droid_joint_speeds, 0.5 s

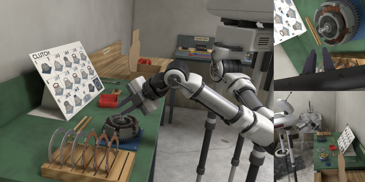R joints -81 69 67 120 86 73 108, 720 68 104, 49 -56 -67, -40 53 -74, 17. Torso joints 600. Base. Camera 954 712 424, -38 -86 -35, -92 38 6

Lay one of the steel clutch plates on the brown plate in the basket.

[0.56, 0.68, 0.18, -0.49, 0.24, 0.37, -0.53, 0.82, 0.000, 0.000, 0.000, 0.000]
